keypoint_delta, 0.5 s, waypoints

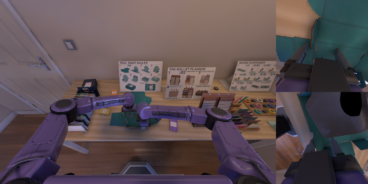R 35 660 283, -1 100 6, -1 -6 100, 52. L -66 699 385, 0 100 1, 100 0 2, 93. Base. Head 0 48. Camera 714, 0 74 67, 100 0 0

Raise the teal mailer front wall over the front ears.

R500503505500497549502503445 L500503500505500497495500499 E500500
